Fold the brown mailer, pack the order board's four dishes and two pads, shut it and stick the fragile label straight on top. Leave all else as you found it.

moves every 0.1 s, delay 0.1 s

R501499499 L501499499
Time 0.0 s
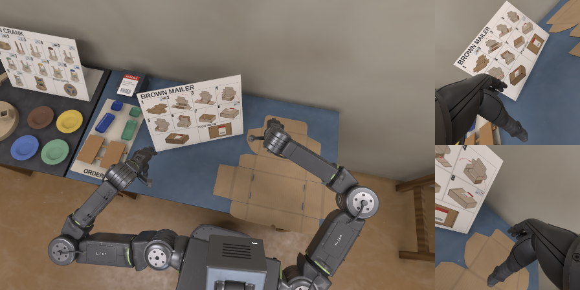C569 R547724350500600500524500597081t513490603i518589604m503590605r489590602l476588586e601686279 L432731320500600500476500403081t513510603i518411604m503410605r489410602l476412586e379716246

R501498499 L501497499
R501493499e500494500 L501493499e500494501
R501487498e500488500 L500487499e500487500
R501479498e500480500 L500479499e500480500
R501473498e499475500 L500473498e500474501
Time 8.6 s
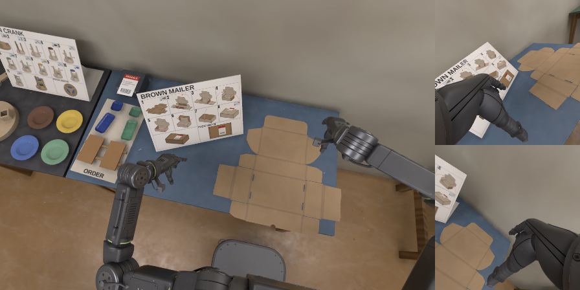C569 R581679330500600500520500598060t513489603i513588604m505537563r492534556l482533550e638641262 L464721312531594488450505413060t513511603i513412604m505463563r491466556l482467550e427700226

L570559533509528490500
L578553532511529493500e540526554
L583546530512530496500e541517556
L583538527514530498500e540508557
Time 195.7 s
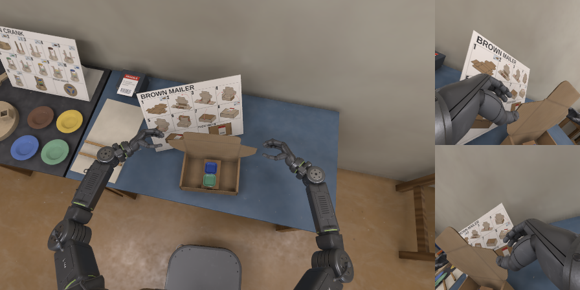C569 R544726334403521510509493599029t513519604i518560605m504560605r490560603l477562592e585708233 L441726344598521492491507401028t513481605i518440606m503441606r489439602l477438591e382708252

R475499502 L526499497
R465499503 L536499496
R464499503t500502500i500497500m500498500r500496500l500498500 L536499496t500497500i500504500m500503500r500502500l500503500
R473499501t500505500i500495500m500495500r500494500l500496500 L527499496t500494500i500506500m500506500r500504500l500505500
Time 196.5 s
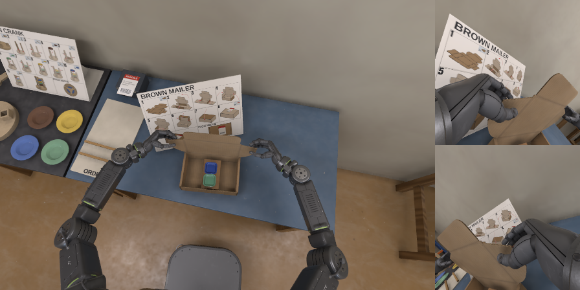C569 R531726336403521510509493599017t513524604i518553606m504554605r490553603l477556592e583710235 L454726343598521492491507401014t513475605i518448606m503448606r489444602l477445591e386710253

Rt500503500i500494500m500495500r500494499l500494500 Lt500495500i500507500m500506500r500504500l500504500
Rt500504500i500494500m500495500r500494499l500494500 Lt500495499i500507499m500506499r500504500l500504500
Ri500494500m500495500r500494500l500494500 Lt500495500m500506500r500504500l500504500
Rt500504500i500495499m500495500r500496500l500494500 Lr500504500l500504500
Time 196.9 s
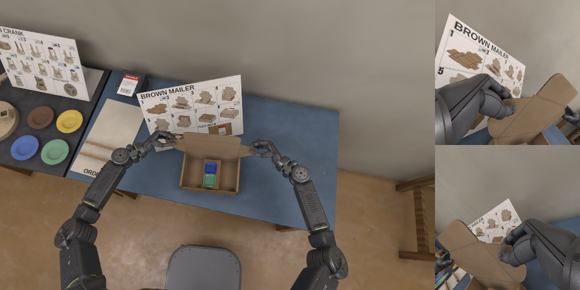C569 R531726336403521510509493599007t513528604i518546606m504548605r490545602l476549592e583710235 L454726343598521492491507401002t513470605i518456606m503455605r489449602l477450591e386710253

Rt499504500m500495500 Lt501489496i499507497m500502498r500509500l500509500
Rt499504500m500496500 Lt502478489i498513494m500504496r500511500
Rt500506498i499495498m500499499r500496500l501495499 Lt504470483i498517492m501506495
Rt502517493i499489496m500497498 Lt504472485m501507496r501505498
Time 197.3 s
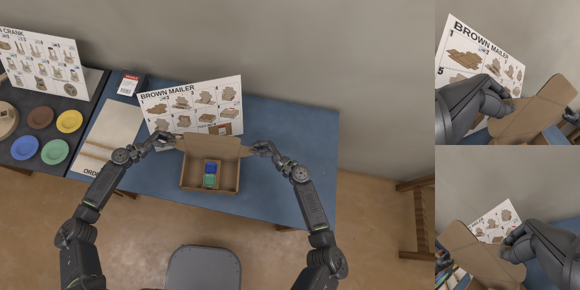C569 R531726336403521510509493599000t513530605i518544606m504543606r489542602l476544592e583710235 L454726343598521492491507401000t513467604i515457605m503457604r489458603l476458592e386710253

Rt504527486i498483492m500494495r501494498 Li501518491m501507496r502506497l501501500
Rt504528485i498482491m500493496l500499500 Li499518491
Rt503528485i497481491m501493496r501494497 Lt503472485r501505498
Rm501494497 Li498517492m499506497l500501500
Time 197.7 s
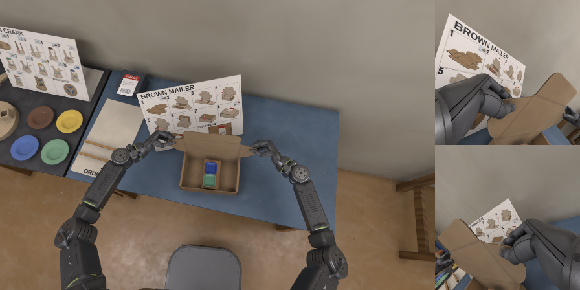C569 R531726336403521510509493599000t513532604i518542605m503542604r489540603l477540592e583710235 L454726343598521492491507401000t514467604i518457605m505457604r489459602l477459592e386710253

R500499498500503501500 L500499498500498500500
R499500493500513500500r502494497 L500499493500487500500m500506497l501502499
R497500487500525500500 L500499486500475500500
R493499481501535500500 L503498479500465500500
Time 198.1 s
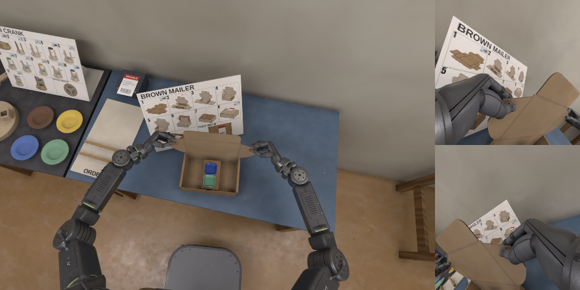C569 R531726336404521517516493598000t514532604i518542606m504542604r489540602l477540592e583711233 L454727343598521499498507400000t514467604i519457606m503458604r489459602l477460592e385711252

R490498477501540501500e526479482 L505498475501460499500e471482486
R486499476501542501500 L508498475501458498500e485488495
R483501477500543501500 L512500475500458499500
R480503480499542501500 L516502476499459499500t502473485i497518491r502505498l501501500
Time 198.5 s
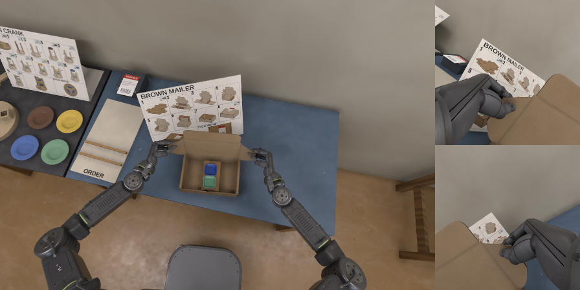C569 R530725330420520557557492582000t513533604i518543606m504542604r489540602l477540592e591706226 L455725338589520541541508409000t514467604i519457606m504458604r489460602l477460591e375707245

R478502482499539501500 L519502478498461500500
R475501486499536501500 L521501481499464500500
R474500489499533501500e441546512 L524500485499467500500e558542503
R473501494499528500500i497481490m500495498l501499500e436545509 L525500489499472499500e563542499
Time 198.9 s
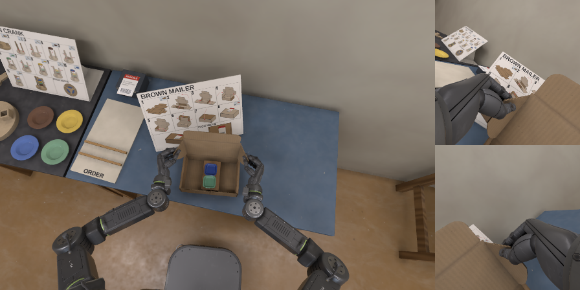C569 R525726326452520585586492551000t514532604i518543606m504542604r489539602l477540592e583714228 L459726332563521575575508434000t514467604i518456606m504458604r490460602l478461591e384714246

R474501497500523500500e436540505 L526500492499477499500e562537495
R477502498500516501500e447529502 L523501493500484499500e552528493
R480503497500510501500e459521499 L521502492500491499500e539521491
R484505492e471517491 L517505488t501474487r501505497e526517485
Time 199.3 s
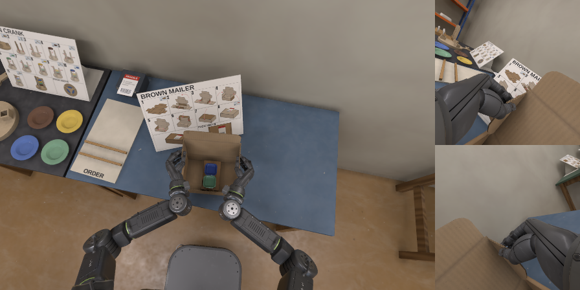C569 R519726325475521595596492527000t514533604i519545606m503544605r489539602l478539592e565727230 L464726330542521588589508456000t514466604i518454606m504455605r490459603l478461591e402726245

R486509486i497479490m501492495r501496498e479516482 L513508483t502473486r501505497e516516478
R488514479500497501500e486515473 L509513477e508515471
R490518475500495501500e490514466 L507518473499505499500e503515466
R492523473499494501500e493513463 L505523472499506499500e500513463
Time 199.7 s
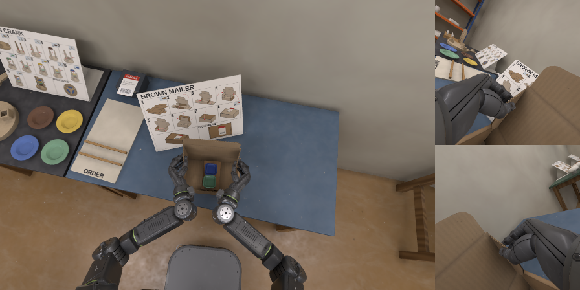C569 R517728320479520596597492523000t515534603i518548607m501546606r488541603l478539592e557732225 L465728325538520590591508460001t515464603i518451607m504452607r489457603l478461591e408731239

R493526474499494501500e494511462 L504527474499507500500e499512461
R495529476497494501500e495509463 L501530476497506501500e498509462
R497531479495494500500e499505469 L500532479495506502500e498507465
R499531483493495499500 L499531483493506502500e495504474
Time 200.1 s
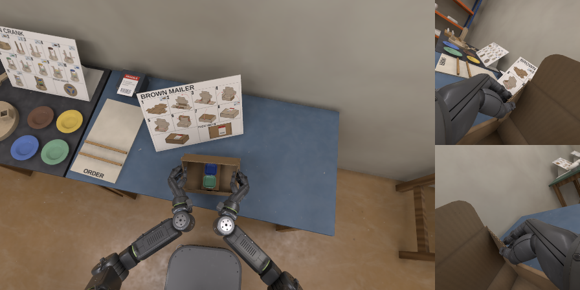C569 R516736311475521595596492527000t515535603i518549607m501546606r489541603l478539592e555736213 L465736316541521589590508456001t515464603i519449608m504451607r489458603l478461591e408736226

R501529488492495498500 L498529488492506503500r501505498e493501482
R502525492492496499500 L498525492492504503500e492499490
R503520493494497499500i497475489m502492497r501498499 L497521494e493499494
R503514496 L497516496e494499496
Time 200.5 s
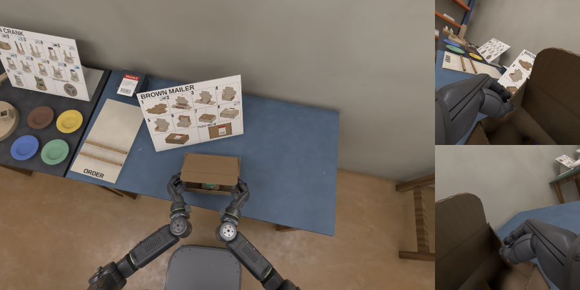C569 R517745307473528592595492530000t515535603i518548607m502544605r489539602l478539592e557736206 L463744312543528586588508453000t515464603i519451607m504453606r489458603l478461591e406736219

R503510498 L497511498497502501500
R502506499498499500500t502527486i496477490r500499500l494501501 L498508499i497522490m500509495r501506497l493499501
Rt502527485i496478490l489503501 Lt503474486i497521491l488497502
R500503500r501498499l487504502 Lm500508496l485497502
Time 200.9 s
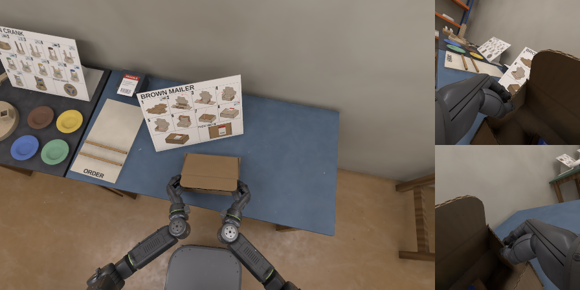C569 R518747306473530591595493531000t515534603i519546607m502544605r489540602l484537590e558736205 L462747311544530585588508452000t515465603i519453607m503454606r489458603l485462590e405736218

Rr501496498l485504502 Lt503474485l483497502
Lm501507497l482497502
Rt503528485i496479491r501497498l484503502 Ll480497501
Rt503524488i497482492m501494497l484503502 Lt501486494i497511497m500503499r501502499l492498502
Rt502521490i497483493m501495497r501497499l483503502 Lt499500500i499500500m499500500r500500501l500501500
Rt502519491i497484494r500498499l482503501 Lt500501500i500499500m499499500r500499500l501500500
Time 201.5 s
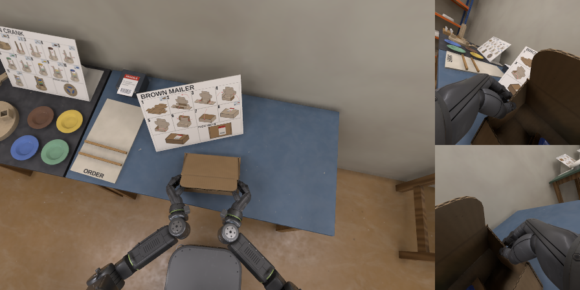C569 R518747306473531591595493531000t515534603i519546607m502544606r489540602l483540591e558736205 L462747311544530585587508452000t516466603i520452607m504455606r489459603l484460590e405736218

Rt502518492i499485495l481503501 Lt500501500i501497501m500498500r500498500
Rt502517493m501495498l480504501 Lt500501500i501494501m500497500r499496500l496497501
Rm501496498r501497498l481504502 Lt499502500i501496500m500497500r499495500l499497500
Rt502517493i501488496l482504502 Lt498509500i500494497m500492499r499486500l498489500
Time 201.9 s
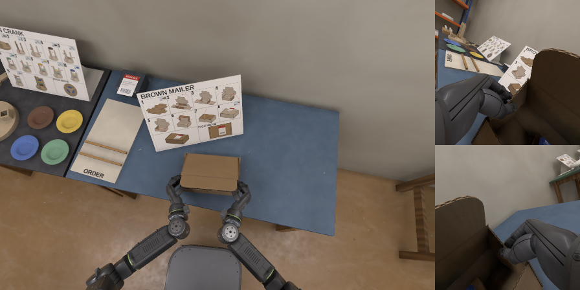C569 R518747306472531591595493531000t515533604i516545606m503544605r489541602l482542591e558736205 L462747311544531584587507452004t516468604i520450608m503453606r490458602l485460590e405736218

Rt501516493i501489496m501497499l483503501 Lt498508500i499491498r499485500l494480501
Rr500499500 Lt498506501i498492497m500494500r500486500l494483501
Ri500490497l484501501 Li498497499r501490500l494491501
Rm500498499l485502501 Li499501500r501499500
